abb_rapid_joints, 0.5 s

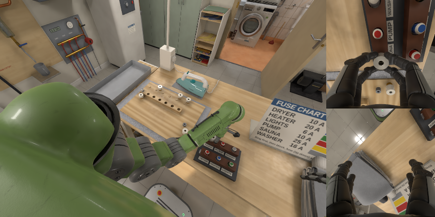R joints 29 -7 88 35 113 156 29, 468 -414 205, 0 1 -100, 58 81 1, 126, tips 18 -74 147, 18 74 147, -18 74 147, -18 -74 147. L joints -24 23 9 82 118 151 141, 520 3 75, -1 0 -100, -100 -1 1, 12, tips 19 14 145, 18 -13 146, -18 -12 145, -18 14 145. Torso joints 815. Base. Head 37 53. Camera 93 43 768, 48 37 -80, 60 -80 0
T_ROB_R: MoveAbsJ [29.4,-7.0,87.8,35.1,113.4,156.2,29.4], vmax, fine, tool0;
T_ROB_R: g_MoveTo 126.1;
T_ROB_R: Set_thumb [18.4,-73.9,146.7];
T_ROB_R: Set_index [18.4,73.7,146.7];
T_ROB_R: Set_middle [-18.4,73.7,146.7];
T_ROB_R: Set_ring [-18.4,-73.7,146.7];
T_ROB_L: MoveAbsJ [-23.7,23.1,9.1,81.6,117.6,151.0,141.4], vmax, fine, tool0;
T_ROB_L: g_MoveTo 11.5;
T_ROB_L: Set_thumb [18.7,14.3,145.4];
T_ROB_L: Set_index [18.4,-13.2,145.5];
T_ROB_L: Set_middle [-18.4,-11.8,145.0];
T_ROB_L: Set_ring [-18.4,14.1,145.1];
Set_torso [814.6];
Set_base [0.0,0.0,0.0];
Set_head [37.1,52.7];

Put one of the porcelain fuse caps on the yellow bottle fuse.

T_ROB_R: MoveAbsJ [29.4,-6.7,87.6,35.0,113.4,156.1,29.5], vmax, fine, tool0;
T_ROB_R: Set_ring [-18.4,-73.6,146.7];
T_ROB_L: MoveAbsJ [-23.6,22.8,9.7,80.5,119.1,149.3,132.3], vmax, fine, tool0;
T_ROB_L: g_MoveTo 0.2;
T_ROB_L: Set_thumb [18.0,3.6,141.2];
T_ROB_L: Set_index [18.4,4.7,137.5];
T_ROB_L: Set_middle [-18.4,3.1,138.7];
T_ROB_L: Set_ring [-18.4,-3.4,137.9];
